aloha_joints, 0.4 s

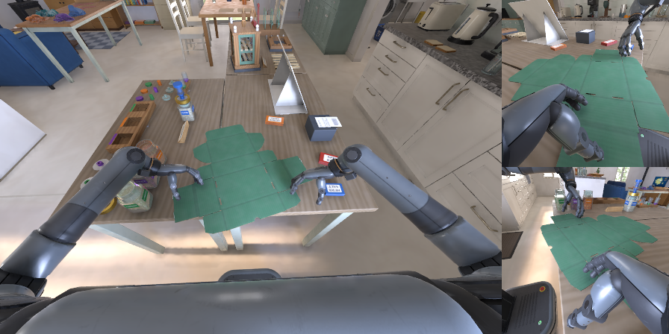R joints 4 58 -17 114 93 -75 -18, 404 -222 856, -47 20 -86, 57 82 -12, 83, tips 17 -3 124, 28 96 125, 6 97 125, -17 96 122. L joints 6 53 -15 108 88 -73 -10, 450 224 857, -43 -31 -85, -72 69 12, 83, tips 17 3 124, 28 -96 125, 6 -97 124, -17 -96 120. Torso joints 683. Base. Head -2 53. Camera 122 -3 1429, 60 -2 -80, -4 -100 0
[0.109, 0.921, -0.264, 1.889, 1.542, -1.272, -0.172, 0.86, 0.017, 0.003, 0.124, 0.028, -0.096, 0.125, 0.006, -0.097, 0.124, -0.017, -0.096, 0.120, 0.065, 1.007, -0.296, 1.985, 1.615, -1.310, -0.306, 0.86, 0.017, -0.003, 0.124, 0.028, 0.096, 0.125, 0.006, 0.097, 0.125, -0.017, 0.096, 0.122, 0.683, 0.000, 0.000, 0.000, -0.041, 0.934]

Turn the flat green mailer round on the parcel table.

[0.145, 0.876, -0.295, 1.864, 1.440, -1.187, -0.003, 0.86, 0.017, 0.003, 0.124, 0.028, -0.097, 0.125, 0.006, -0.097, 0.124, -0.017, -0.099, 0.122, 0.035, 1.035, -0.326, 2.058, 1.650, -1.391, -0.421, 0.86, 0.017, -0.003, 0.124, 0.028, 0.096, 0.125, 0.006, 0.097, 0.125, -0.017, 0.097, 0.122, 0.682, 0.000, 0.000, 0.000, -0.042, 0.933]
